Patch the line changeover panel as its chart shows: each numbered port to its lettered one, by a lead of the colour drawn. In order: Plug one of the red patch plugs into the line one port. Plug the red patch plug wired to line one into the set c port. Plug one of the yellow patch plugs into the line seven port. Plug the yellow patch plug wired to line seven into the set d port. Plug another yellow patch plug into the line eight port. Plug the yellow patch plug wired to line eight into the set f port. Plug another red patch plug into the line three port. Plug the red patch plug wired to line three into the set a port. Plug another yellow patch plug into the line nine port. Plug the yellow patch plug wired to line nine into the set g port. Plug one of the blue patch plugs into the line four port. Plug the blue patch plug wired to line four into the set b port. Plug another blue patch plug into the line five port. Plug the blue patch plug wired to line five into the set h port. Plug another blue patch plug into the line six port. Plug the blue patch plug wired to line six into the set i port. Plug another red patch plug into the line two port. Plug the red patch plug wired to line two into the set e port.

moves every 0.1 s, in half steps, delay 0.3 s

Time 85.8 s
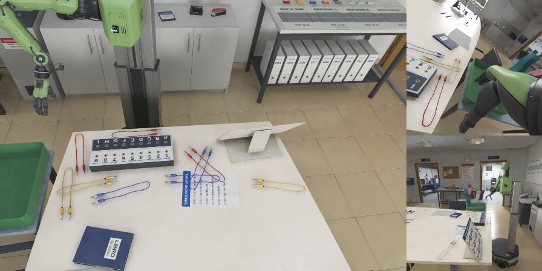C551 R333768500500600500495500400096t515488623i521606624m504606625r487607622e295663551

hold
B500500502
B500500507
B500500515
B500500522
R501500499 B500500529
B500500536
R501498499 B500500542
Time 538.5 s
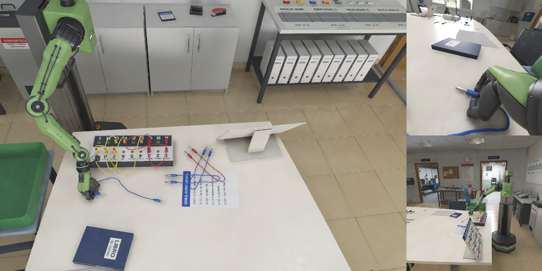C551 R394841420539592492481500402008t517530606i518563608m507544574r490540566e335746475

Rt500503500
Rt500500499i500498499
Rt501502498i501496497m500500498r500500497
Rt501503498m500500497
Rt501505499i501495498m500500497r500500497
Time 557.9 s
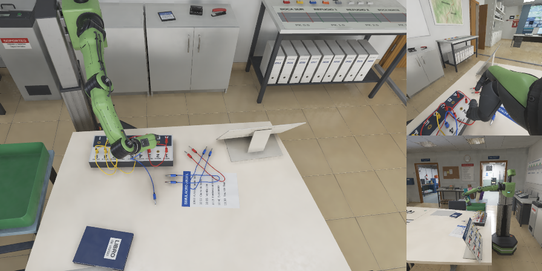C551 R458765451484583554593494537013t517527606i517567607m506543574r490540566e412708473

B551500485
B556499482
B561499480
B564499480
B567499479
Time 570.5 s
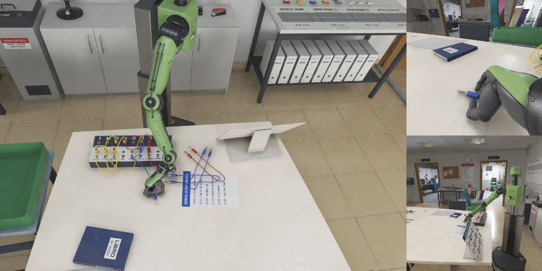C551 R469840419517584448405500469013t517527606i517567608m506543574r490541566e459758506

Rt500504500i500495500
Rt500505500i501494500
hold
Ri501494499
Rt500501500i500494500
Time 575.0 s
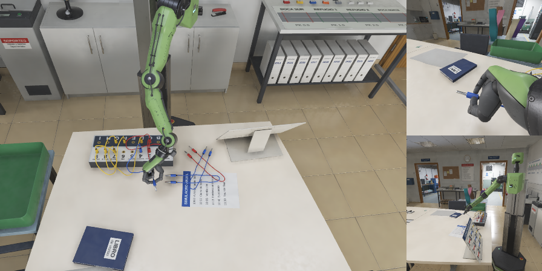C551 R469805419517584449405501469002t517533607i518557609m507544568r490541560e461722506

R494494511504498510500t500502499i501495498m500500501r500500501
R488490525509494522500t500505497i501493496m500499500
R480482543514490536500t500509495i502489494m500500498r500501499
R476472559520486544500m500500497r500501497
R471460571524484552500t501511494i503487493m500500497
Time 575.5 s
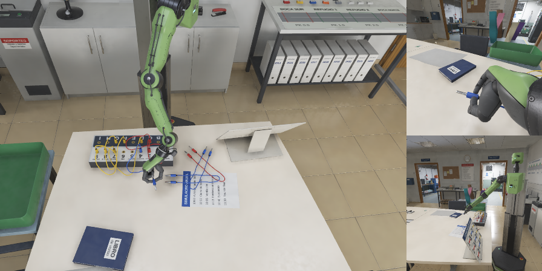C551 R468805421513586451406496467002t517533607i518557609m507544568r490541560e460722506

R468450582527484555500t501513493i503486491m500501498r500501498
R469444587527486555500t502516491i504484489m500501498r500501498
R471440583527488552500t502518490i504482488
R475442573523490545500t502520488i504481486
R480450563520492536500t503521486i505479484
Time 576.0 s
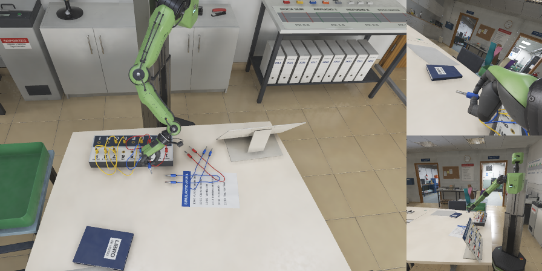C551 R459795440478592469420464451002t517534607i518557609m507544564r490543557e447718508

R486462546515494527500
R491472531509496519500
R494484517505498509500m500500499
R497496506503500503500t502520488i505480485
Rt501515491i503484489m500501499r500500499
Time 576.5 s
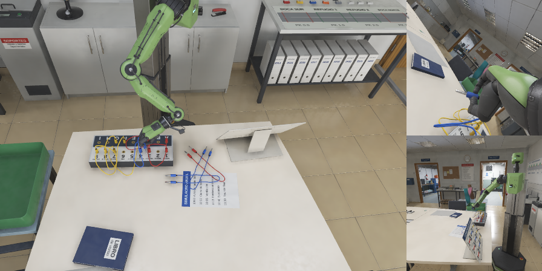C551 R452781457449584481440450437002t518534607i518557609m507545563r490543556e437712509

Rt501511494i503488492m500501499r500501499
Rt501510494r500500499
hold
Rm500499501r500500501
B499500502
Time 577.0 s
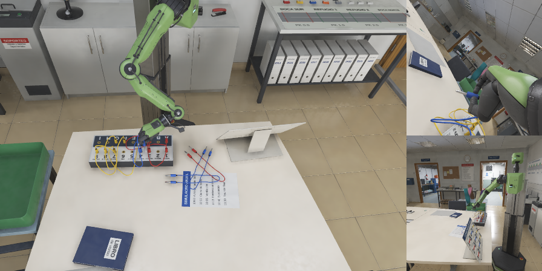C551 R452780459447583482442449436002t517534607i518557609m507546562r490544555e436711509

B495500510
B490500522
R501498501 B484499535
B478499546
B473499555
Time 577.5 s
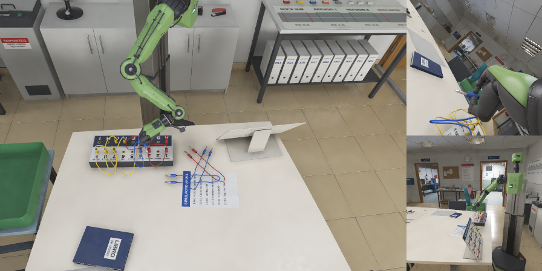C551 R454780458447583481443449435002t517534607i518557609m507545563r490544556e436711508

R499498501 B469498563
B466498571
B464498573
B464498574
R500500500 B465497575
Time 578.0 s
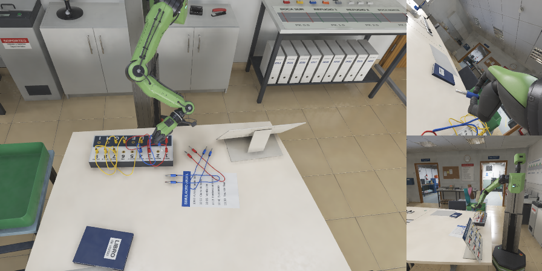C551 R471780461452583471458449425002t517534607i518557609m507545563r490544556e444711506

B466498572
B469498563
B473498556
B477499548
B482499536
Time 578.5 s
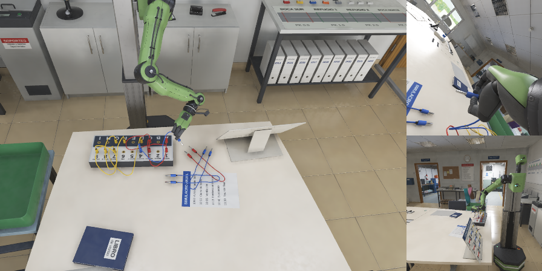C551 R493780469462583459480449416002t517534607i518557609m507545563r490544556e455711505

R500500500 B488499525
B494499512
R500500500
hold
R500500500
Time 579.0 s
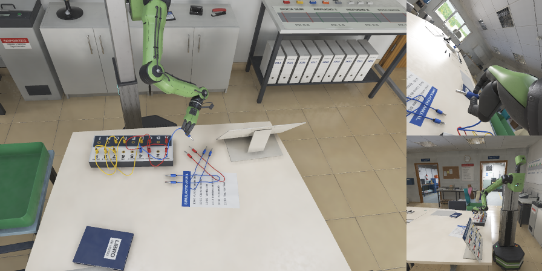C551 R504780476469583454492449414002t517534607i518557609m507545563r490544556e461711506

hold
hold
R493498501504498513500 B500500500
R486498502508494529500
R476500506511490544500
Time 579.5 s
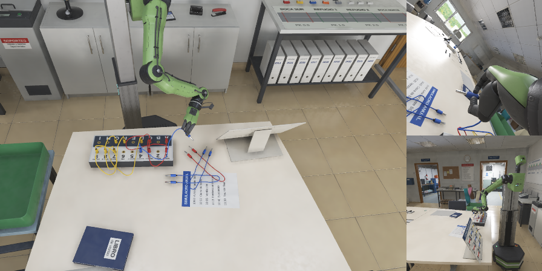C551 R503780475468583454492449414002t517534607i518557609m507545563r490544556e461711506

R467504515518486554500
R454518535528484559500
R436530555532484558500
R414530564531484551500
R398524560528488542500
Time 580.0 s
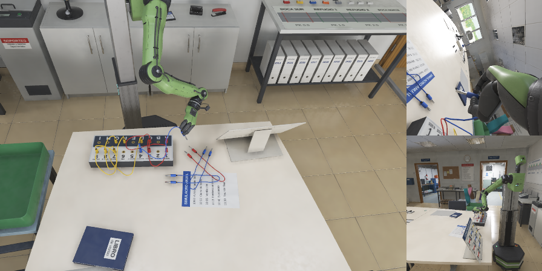C551 R496780478444572459517461409002t517534607i518557609m507545563r490544556e460712506

R387526546521496537500i503487491
R391534531515508533500t501513493i503485490
R430554516506522521500t501512493i503486490
R471572508500530511500t501510495i503488492
R496564507498526504500t501512494i503486491
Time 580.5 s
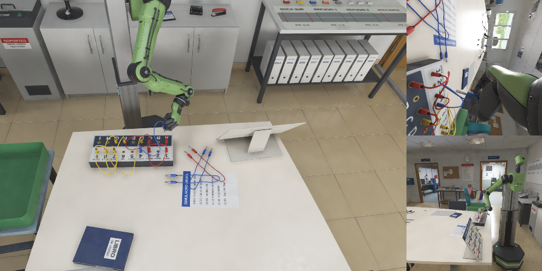C551 R469787493420552469535497406002t517534607i518556609m507545563r490544556e446715510

R503546506499516501500t501514492i503485489
R500524503500508500500t502516491i504483488
Rt502518489i504481486
Rt502518490
Rt501513493i503486490m500501499r500500499
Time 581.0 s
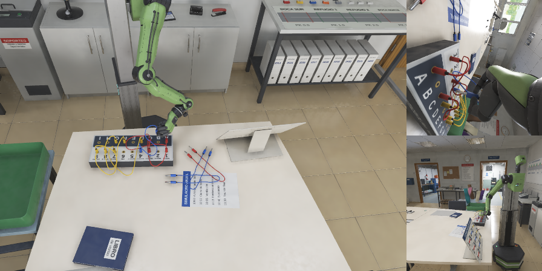C551 R462802495411544486515500401002t517534607i519556609m507545563r490544556e448727521

Rt501510495i502488492
hold
R501500499
hold
hold
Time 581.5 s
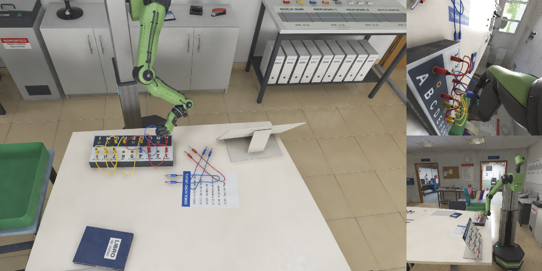C551 R462802495412545487515500401003t518533607i519556609m507546562r490544555e448727522

hold
R501512501497508500500
R504524502493516501500
R504532502489524502500
R504534502489526502500t501512494i501487491m500499501r500499501
R503532503493518501500t501511494
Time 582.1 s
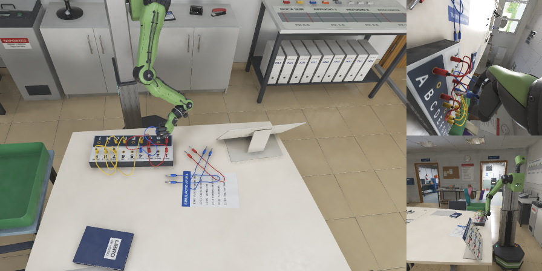C551 R462803495411545488513499401003t518533607i521556609m507546562r490544555e450728523

R500524503497510500500t502513493i502486490
R499512501t502516491i504484489
R500504500t502513493i503487492r500501499
R500502500500500500500t501511494i502488493
R500500500
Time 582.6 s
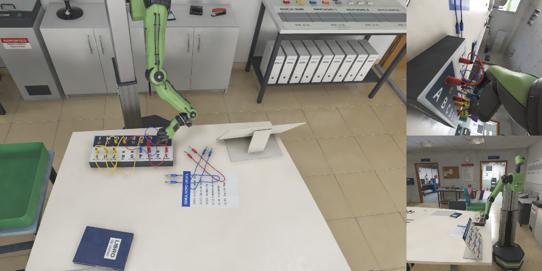C551 R463811496409542502494492400002t517533607i518556609m507545563r490543556e462735531

Rr500500501
hold
Ri493491494
hold
Rt503509495i496491494
